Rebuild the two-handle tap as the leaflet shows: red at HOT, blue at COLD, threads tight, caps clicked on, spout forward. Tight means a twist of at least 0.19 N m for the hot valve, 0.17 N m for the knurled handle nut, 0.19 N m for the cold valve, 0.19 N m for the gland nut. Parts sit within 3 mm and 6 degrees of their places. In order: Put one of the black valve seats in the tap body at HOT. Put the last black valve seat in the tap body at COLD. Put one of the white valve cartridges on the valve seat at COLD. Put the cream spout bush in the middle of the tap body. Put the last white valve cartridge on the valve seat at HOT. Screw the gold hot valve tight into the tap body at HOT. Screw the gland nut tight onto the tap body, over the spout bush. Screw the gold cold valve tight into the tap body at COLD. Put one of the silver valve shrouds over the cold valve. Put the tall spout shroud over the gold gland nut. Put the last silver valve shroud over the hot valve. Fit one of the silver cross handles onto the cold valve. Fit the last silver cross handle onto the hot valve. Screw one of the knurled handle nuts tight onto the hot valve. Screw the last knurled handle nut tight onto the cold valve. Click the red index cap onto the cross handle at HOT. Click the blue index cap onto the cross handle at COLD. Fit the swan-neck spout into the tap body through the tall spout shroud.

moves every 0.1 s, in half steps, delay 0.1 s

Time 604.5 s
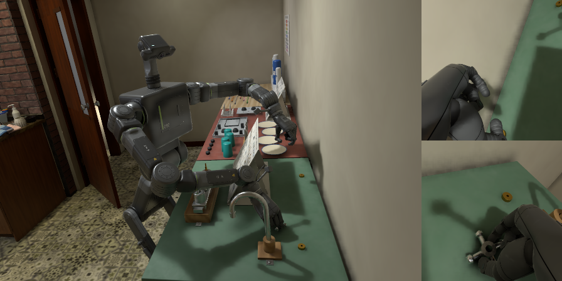C521 R542682480526596513542500409012t515528624i515568625m506544574r490540566l479539559e444620474 L570636558500600500440500580022t517479606i517427608m506456574r490459566l479461560e537584655

Rt500504500i500496500
Rt500502499i500498499
Rt501507498i501493498m500500498r500500498l500500499
Rt501512496i502488496m500500497r500500497l500500497
Rt501514496i502487496m500500497
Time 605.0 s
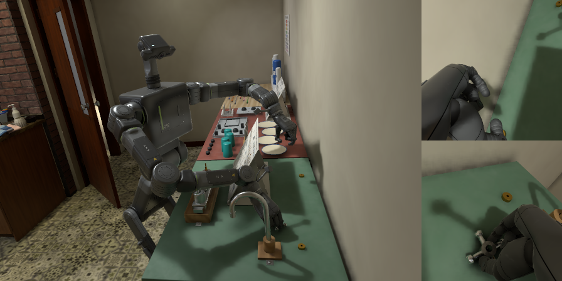C521 R542682480526596513542500409010t515530624i515565625m506544574r490540566l479539559e444620474 L570636558500600500440500580022t517479606i517427608m506456574r490459566l479461560e537584655

Rm500500497r500500497l501500497
Rm500500497r500500497
Rm500500497l501501498
Rt502513496m500500497r500500497l500500498
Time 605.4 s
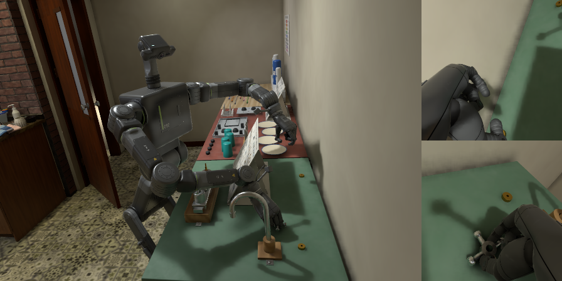C521 R542682480526596513542500409008t515531624i516564625m507544570r490540562l479540555e444620474 L570636558500600500440500580022t517479606i517427608m506456574r490459566l479461560e537584655

R498490499
R497458500m500500497r500501497l500500498
R493422502500498500500e497468475
R488398508500494500500m500500497r500501498l500501498e494458467
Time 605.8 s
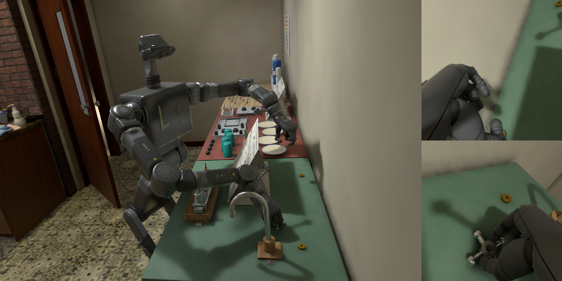C521 R542677481527596513542500409008t515531624i516565625m507544566r490540558l479540553e444617471 L570636558500600500440500580022t517479606i517427608m506456574r490459566l479461560e537584655

R482388516500492500500e494456467
R474392525500488500500e491458467
R467392535500484500500m500501498r499501499l500501499e488460470
R460402543500480500500e486462473
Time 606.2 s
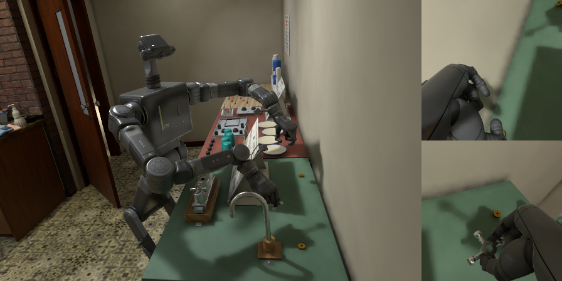C521 R539657484526595514547500412008t515531624i516565625m507544564r490541557l479541551e442610466 L570636558500600500440500580022t517479606i517427608m506456574r490459566l479461560e537584655

R454408550502476501500e485462475
R448418558502472501500r500502499e483468476
R443424564502470501500e486468479
R439434569502466501500
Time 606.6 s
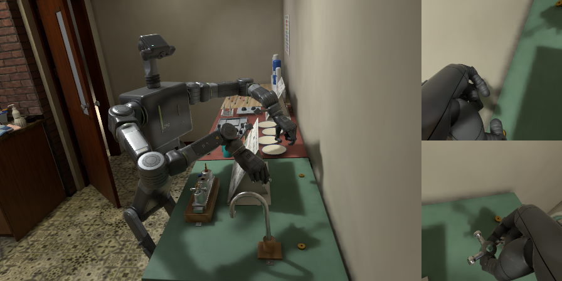C521 R531638494524595518561500421008t515531624i516565625m507545562r490542556l478542551e439603460 L570636558500600500440500580022t517479606i517427608m506456574r490459566l479461560e537584655

R439442572500464500500
R438450573500462500500
R437458578502458501500
R436466579502456501500e497484495
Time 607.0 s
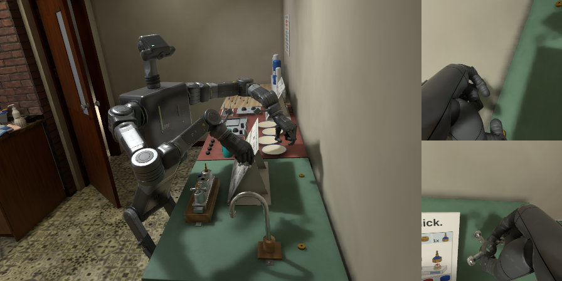C521 R517625512518596523581499441008t515531624i516565625m507545562r490543556l478542551e436598457 L570636558500600499440500580022t517479606i517427608m506456574r490459566l479461560e537584655

R437470581502456501500e501484496
R437476581502454501500e504486498
R439482582502452501500
R442488581500450500500
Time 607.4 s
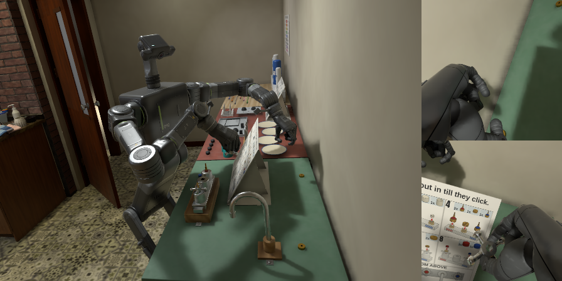C521 R505620527510596528594500466008t515531624i516565625m507545562r490543556l478542551e436595457 L570636558500600500440500580022t517479606i517427608m506456574r490459566l479461560e537584655

R446492582500450500500
R449498582502448501500t503512497
R450504581502446501500
R454508579503446500500
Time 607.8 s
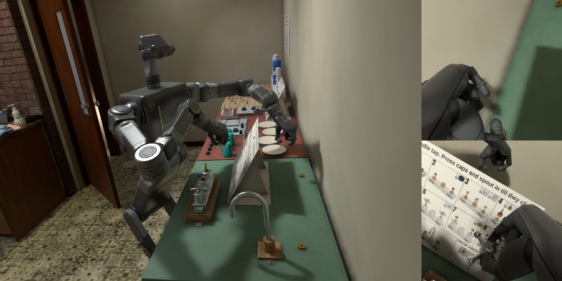C521 R494619544499596529600500502008t515531624i516564625m507545562r490543556l478542551e441596459 L570636558500600500440500580022t517479606i517427608m506456574r490459566l479461560e537584655

R457512578501444498500
R462518575500442500500
R467524576500440500500
R472530573502440501500
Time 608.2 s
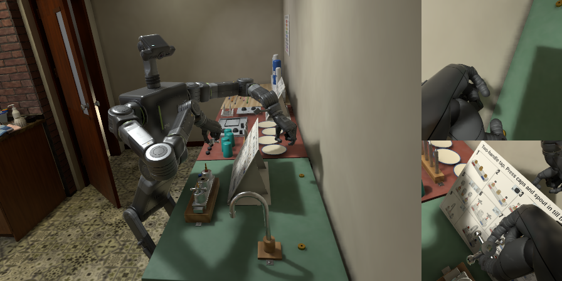C521 R486622561488596526591500542009t516531624i516564625m507545562r490543556l478542551e448598465 L570636558500600500440500580022t517479606i517427608m506456574r490459566l479461560e537584655

R480536566502442501500
R486538553503450500500
R490534538501464498500
R494522521501480498500
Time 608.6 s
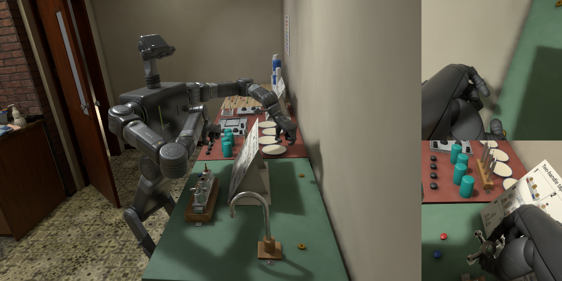C521 R481630576477595519564500577009t516531624i516564625m507545562r490543556l478542551e456604475 L570636558500600500440500580022t517479606i517427608m506456574r490459566l479461560e537584655

hold
hold
hold
hold
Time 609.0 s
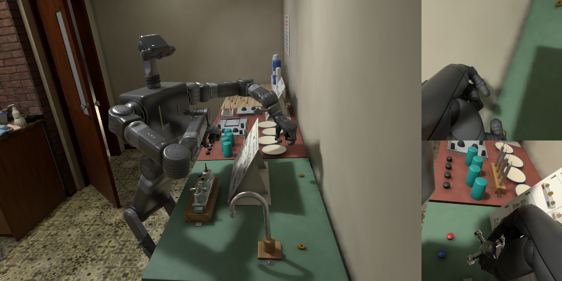C521 R481633578476595518559500581009t516531624i516564625m507545562r490543556l478542551e457605475 L570636558500600500440500580022t517479606i517427608m506456574r490459566l479461560e537584655

B500500499
B500500492
B500500479
B500500463
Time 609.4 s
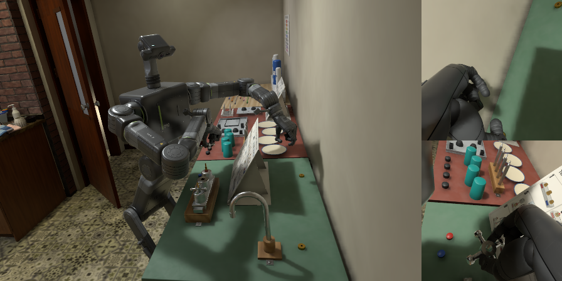C521 R481633577477595518561500580009t516531624i516564625m507545562r490543556l478542551e456605475 L570636556500600499441501581022t517479606i517427608m506456574r490459566l479461560e538584654

B500501450
B500501440
B500501433
B500501429
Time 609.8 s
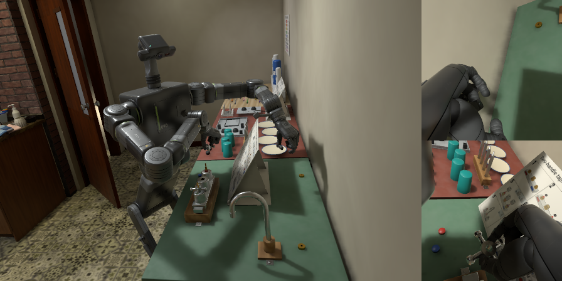C521 R481633568480595522574500567009t516531624i516564625m507545562r490543556l478542551e436605472 L564636531500600499457500590022t517479606i517427608m506456574r490459566l479461560e551584632

B500501429
Rt501513496 B500500434
B500500442
B500501451
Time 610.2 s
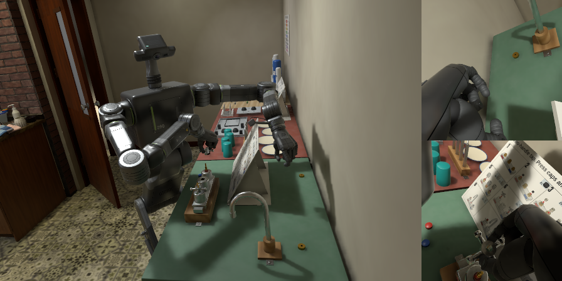C521 R478633558485595526586500551008t516531624i516564625m507545562r490543556l478542551e416605473 L553636505500600500476500597022t517479606i517427608m506456574r490459566l479461560e560584606

B500501465
B500500480
hold
hold
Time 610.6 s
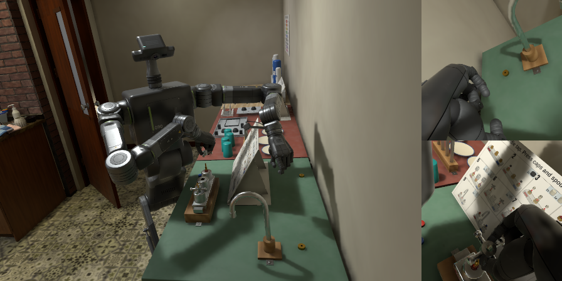C521 R477633554487595527589500545008t515531624i516564625m507545562r490543556l478542551e409605475 L548636497500600500483500599022t517479606i517427608m506456574r490459566l479461560e563584597

hold
hold
R496514499
R493532499
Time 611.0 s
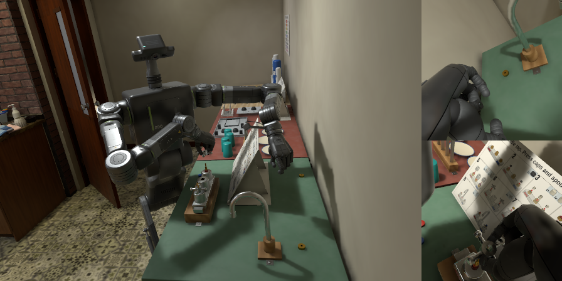C521 R477633555487596527589500545008t515531624i516564625m507545562r490543556l478542551e409605474 L548636497500600500483500599022t517479606i517427608m506456574r490459566l479461560e562584597

R493546499
R493546499
R496528499
hold
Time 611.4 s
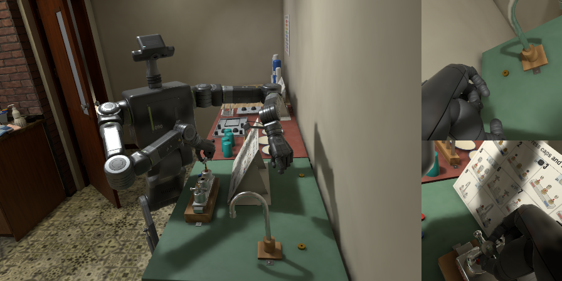C521 R476642554487595527589500545008t515531624i516564625m507545562r490543556l478542551e406610475 L548636497500600500483500599022t517479606i517427608m506456574r490459566l479461560e562584597

hold
hold
R497510500500498500500
R496520502500496500500
R496524502500494500500
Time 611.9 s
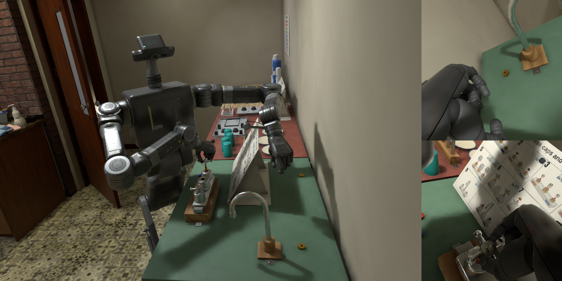C521 R476643554487595527589500545008t515531624i516564625m507545562r490543556l478542551e405611476 L548636497500600500483500599022t517479606i517427608m506456574r490459566l479461560e562584597

R496520502
R497510500500498500500
hold
R497498500
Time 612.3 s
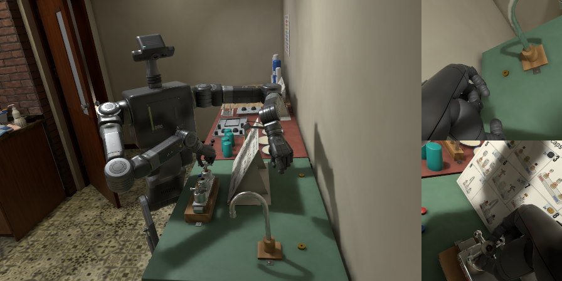C521 R476648554486595526588500548008t515531624i516564625m507545562r490543556l478542551e405613477 L548636497500600500483500599022t517479606i517427608m506456574r490459566l479461560e562584597

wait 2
R497502500
R497506500
R497508500
R497506500
